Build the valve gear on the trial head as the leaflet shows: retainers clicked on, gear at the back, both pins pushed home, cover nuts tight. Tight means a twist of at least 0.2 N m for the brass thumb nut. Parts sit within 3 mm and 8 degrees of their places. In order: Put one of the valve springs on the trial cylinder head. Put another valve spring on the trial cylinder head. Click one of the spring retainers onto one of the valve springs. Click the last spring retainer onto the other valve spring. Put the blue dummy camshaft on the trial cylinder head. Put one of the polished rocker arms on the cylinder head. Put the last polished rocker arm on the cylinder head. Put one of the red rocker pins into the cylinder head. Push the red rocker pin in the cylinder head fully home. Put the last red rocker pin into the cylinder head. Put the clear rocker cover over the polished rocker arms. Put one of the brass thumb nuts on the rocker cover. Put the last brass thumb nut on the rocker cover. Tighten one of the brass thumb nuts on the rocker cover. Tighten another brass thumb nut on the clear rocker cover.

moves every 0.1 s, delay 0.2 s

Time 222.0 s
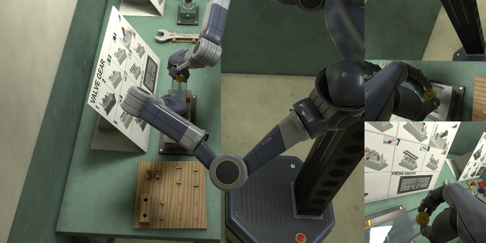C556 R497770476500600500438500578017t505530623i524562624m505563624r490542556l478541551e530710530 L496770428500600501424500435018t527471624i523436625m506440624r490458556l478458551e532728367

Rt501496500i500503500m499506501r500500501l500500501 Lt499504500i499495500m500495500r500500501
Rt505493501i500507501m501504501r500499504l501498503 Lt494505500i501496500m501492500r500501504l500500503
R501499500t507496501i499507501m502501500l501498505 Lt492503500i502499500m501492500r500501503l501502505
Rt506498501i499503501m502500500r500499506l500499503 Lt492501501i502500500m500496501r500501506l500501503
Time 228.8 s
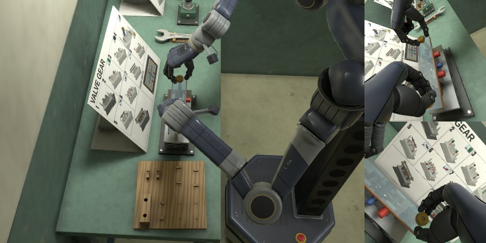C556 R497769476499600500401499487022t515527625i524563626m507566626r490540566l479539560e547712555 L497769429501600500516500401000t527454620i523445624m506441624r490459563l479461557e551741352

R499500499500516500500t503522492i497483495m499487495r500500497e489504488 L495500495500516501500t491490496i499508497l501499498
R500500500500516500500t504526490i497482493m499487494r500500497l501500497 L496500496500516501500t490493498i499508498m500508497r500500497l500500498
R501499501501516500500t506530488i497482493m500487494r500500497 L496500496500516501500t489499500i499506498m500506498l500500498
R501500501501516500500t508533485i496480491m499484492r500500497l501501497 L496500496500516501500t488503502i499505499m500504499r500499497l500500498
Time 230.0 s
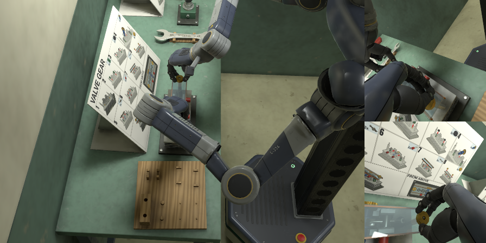C556 R498769476499600499418500557014t510531623i528557625m506564625r490541558l479540552e536720537 L498770429501600500445501416000t527448618i524440626m507443624r490459559l478460554e537732361

R500500502501503500500t498499500i500502500m500500499 L494499496t489527507i500493499m500490500r500502503l501501504
Rt499498499i500503499m500502499 L494499496501500501500t489529507i500492499m500490500r500502504
Rt499498499i501503499m500503500 Lt487534507
Rt501495500i501509500m500507501r500500502l500500501 Lt485538507r500500502l500500502
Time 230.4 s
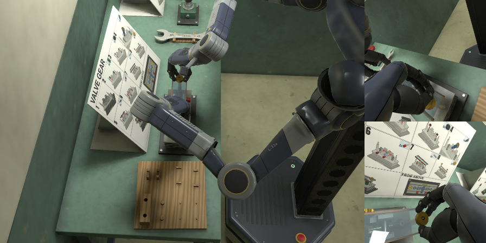C556 R498769476499600500422499562019t508528623i529560625m505564625r491540559l478540553e535721536 L498770429501600500441500419000t527448617i524435626m507435625r490460563l479461557e536731362

Rt504495501i499511500m500504501l500500503 Lt482543507l500500501
Rt505497501i496508500m501502500r499501504 Lt480546506r500499501
Rt505500501i496502500r499501504 Lt477550505r500499501
Ri496499501l500500502 Lt476550504
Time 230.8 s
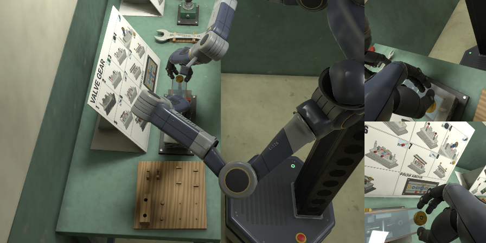C556 R498769477499600500422499562031t510524623i529570625m506570625r491540560l478539555e535721536 L499770430501600500440501420008t526453617i524431625m507431625r490461565l479461559e536731362

Rr500500502 Lt476549503
Rr500500502l501500502 Lt476548503
Rt501500500r500500502 Lt477549502
Rl500500502 Lt476549501
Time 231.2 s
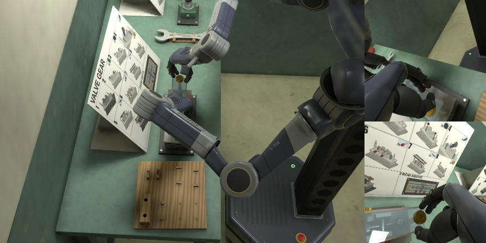C556 R498769477499600500422499562031t514524624i524570626m506569625r490540565l479539558e535721536 L500769430502600500440501420013t523458620i524431625m507431625r490460566l479461559e536731362

Rl500500501 Lt475549501
Rl500500501
Lt476549501
R495502497 Lt473549500
R493503497
R493503497
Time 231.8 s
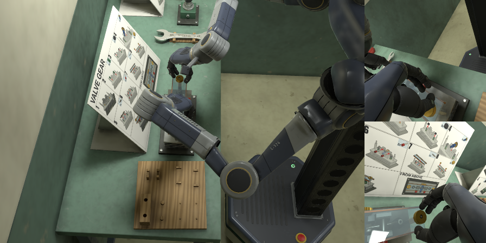C556 R498769477499600500422499562031t515524624i524570626m506569625r490540566l478539559e535721535 L500769430502600500440501420013t522458621i524431625m507431625r490460566l479461559e536731362

hold
Lt473549499
R496501498
Lt472549499
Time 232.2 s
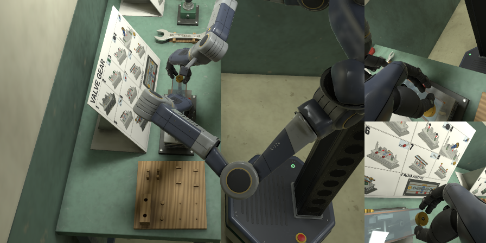C556 R497769476499600500422499562031t515524624i524570626m506569625r490540566l478539559e535721535 L501769430502600500440502420012t522458621i524431625m507431625r490460566l479461559e536731362

L481502492500493502500t472548500i500501500
L476503492500473503500t473548500
L471504490499455503500t485524505i500506500m500506500e523512477
L471505485499448503500t489515504i500510500m500511500e528514475
